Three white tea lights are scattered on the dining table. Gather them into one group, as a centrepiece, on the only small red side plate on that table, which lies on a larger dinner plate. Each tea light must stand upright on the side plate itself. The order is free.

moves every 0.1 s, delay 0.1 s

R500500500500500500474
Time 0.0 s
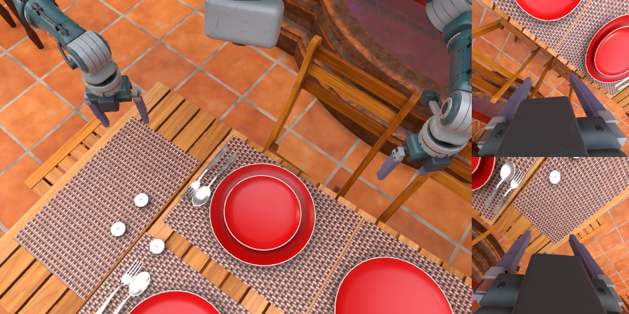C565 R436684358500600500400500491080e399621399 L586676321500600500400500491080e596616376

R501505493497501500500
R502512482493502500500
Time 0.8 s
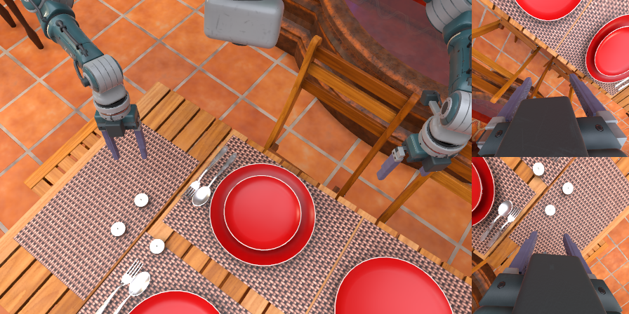C565 R438698338499594467400498499054e406633402 L586676321500600500400500491080e596616376

R503528468480504499500
R502529471481504500500
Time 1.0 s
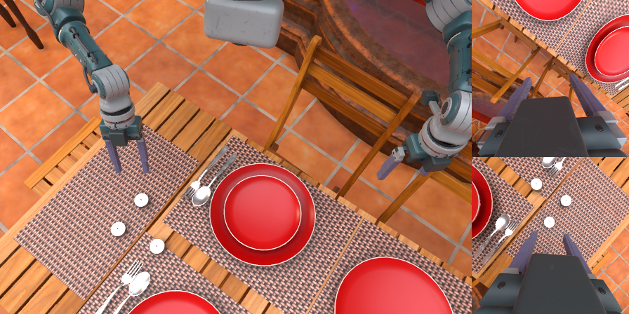C565 R438703331498589455400499502054e410638404 L586676321500600500400500491080e596616376

R502528477484503500500
R502524485487503500500
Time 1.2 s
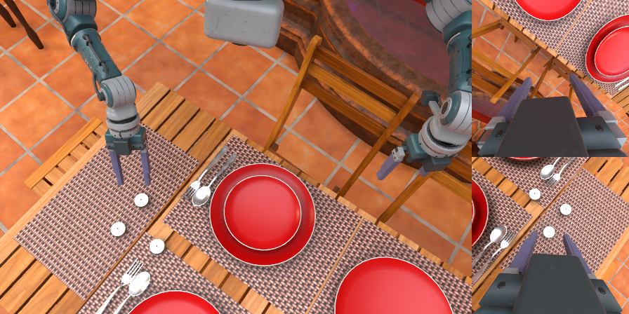C565 R438709326497584446400499504054e415643406 L586676321500600500400500491080e596616376

R501518492491502500500
R500512498495501500500
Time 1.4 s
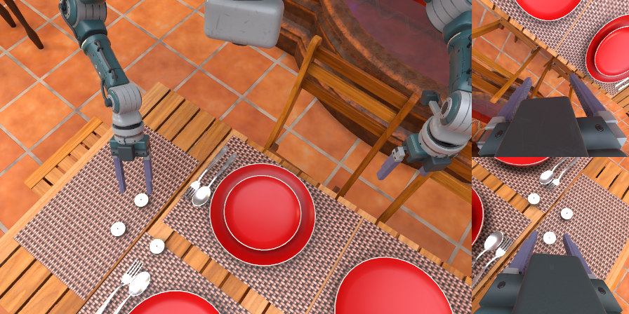C565 R439713324496580440400500506054e419645407 L586676321500600500400500491080e596616376

R499506499
R499502500499500500500
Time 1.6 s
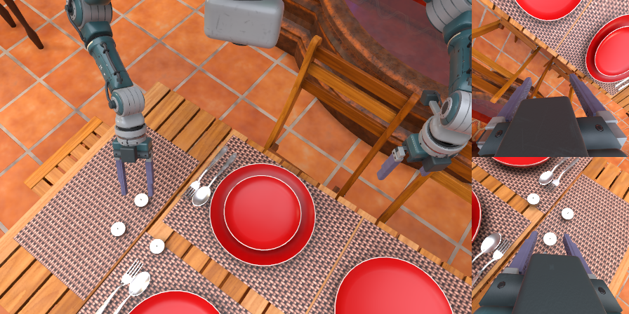C565 R439714324496579439400500506054e420646408 L586676321500600500400500491080e596616376

hold
hold
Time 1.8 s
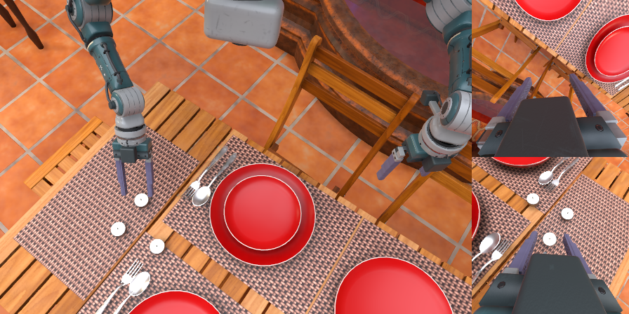C565 R439715324496579439400500506054e420646408 L586676321500600500400500491080e596616376

hold
R500509500
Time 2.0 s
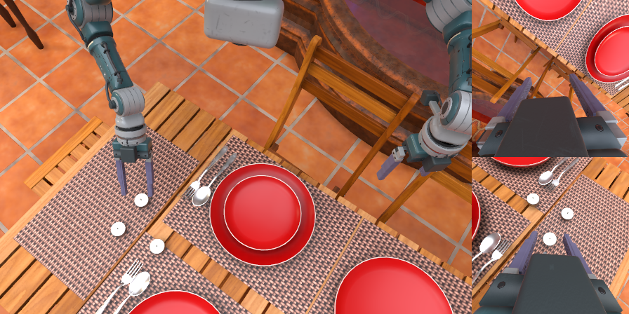C565 R439714324496579439400500506054e420646408 L586676321500600500400500491080e596616376

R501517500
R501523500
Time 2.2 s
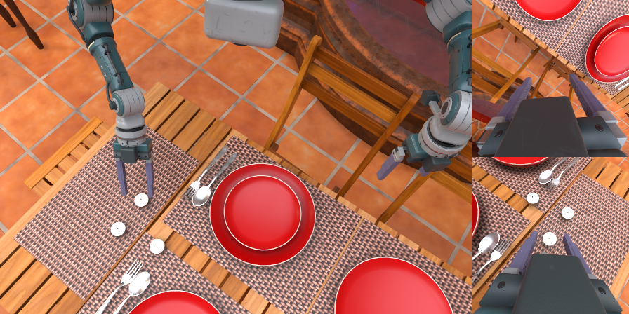C565 R439718324496579439400500506054e422647408 L586676321500600500400500491080e596616376

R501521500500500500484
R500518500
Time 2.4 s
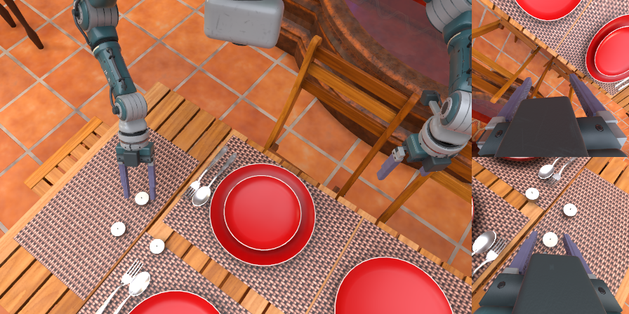C565 R439722324496579439400500506054e424649407 L586676321500600500400500491080e596616376

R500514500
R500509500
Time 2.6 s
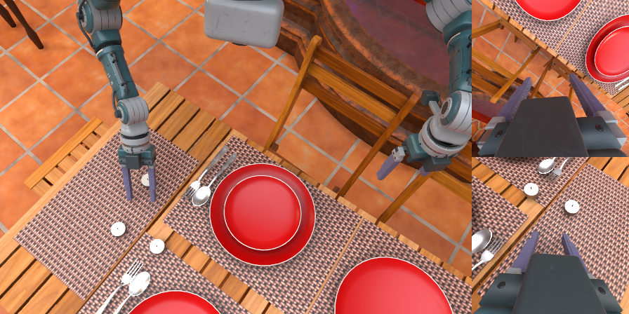C565 R439725324496579439400500506040e425650406 L586676321500600500400500491080e596616376

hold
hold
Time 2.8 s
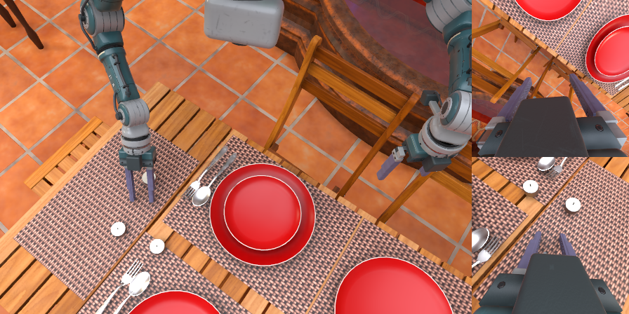C565 R439726324496579439400500506038e426650406 L586676321500600500400500491080e596616376

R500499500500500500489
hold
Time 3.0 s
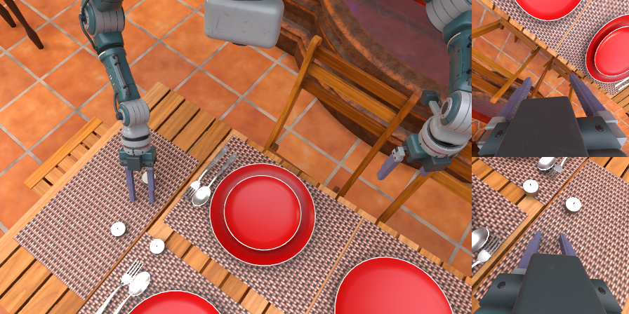C565 R439726324496579439400500506027e426650406 L586676321500600500400500491080e596616376

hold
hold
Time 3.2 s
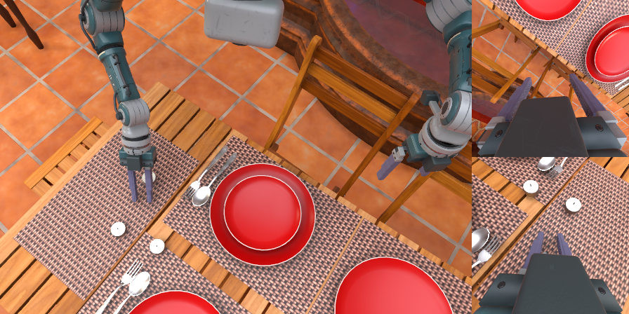C565 R439726324496579439400500506027e426650406 L586676321500600500400500491080e596616376

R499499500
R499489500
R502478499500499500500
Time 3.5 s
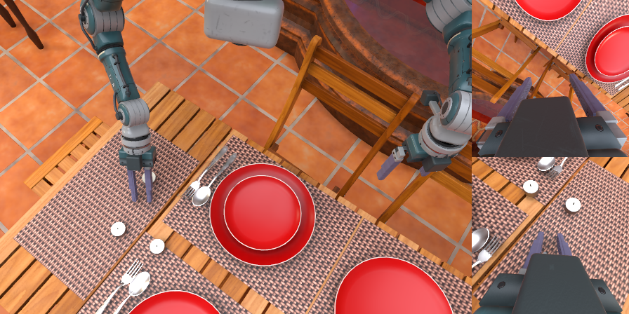C565 R439724324496579439400500506027e425649406 L586676321500600500400500491080e596616376

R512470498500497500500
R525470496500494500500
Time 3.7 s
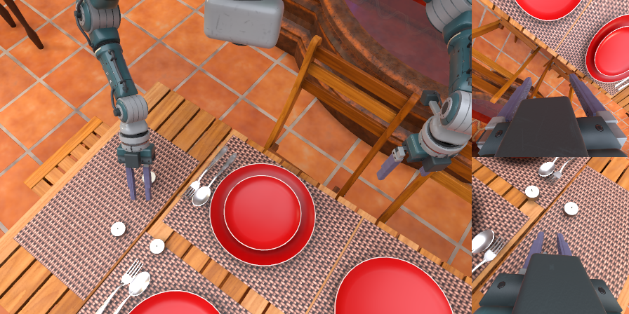C565 R440719324497579439400500504027e423648407 L586676321500600500400500491080e596616376

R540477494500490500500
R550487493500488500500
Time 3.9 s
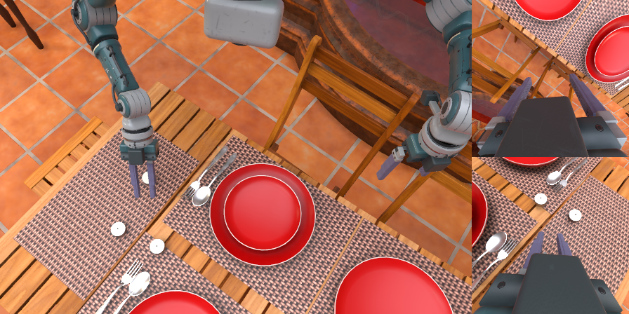C565 R447714323501579439400500498027e423648406 L586676321500600500400500491080e596616376

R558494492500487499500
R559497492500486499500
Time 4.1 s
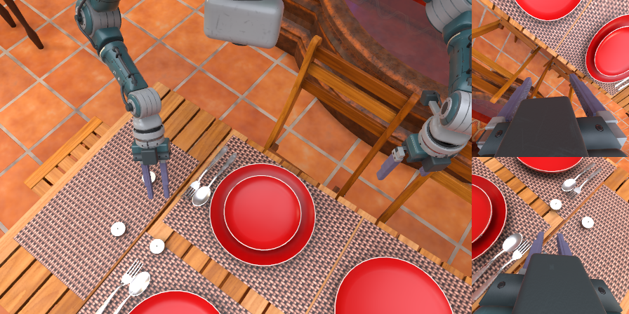C565 R458712321506579439401500490027e426650403 L586676321500600500400500491080e596616376

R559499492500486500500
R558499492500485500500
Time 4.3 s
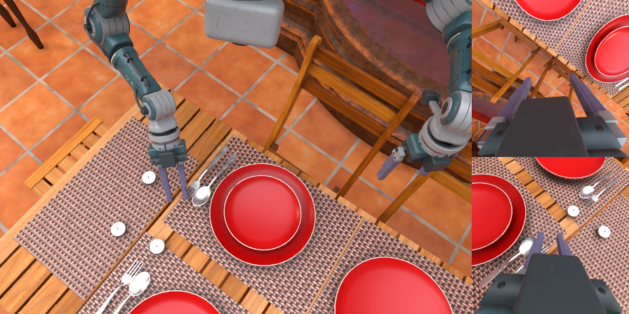C565 R469712319512579440402500480027e431652400 L586676321500600500400500491080e596616376

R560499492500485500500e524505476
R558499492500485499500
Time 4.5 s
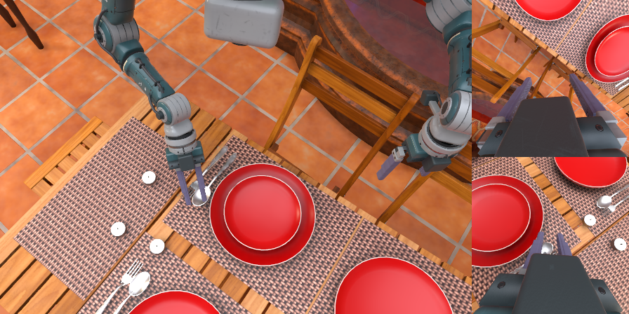C565 R481712318518579441404500471027e436653395 L586676321500600500400500491080e596616376

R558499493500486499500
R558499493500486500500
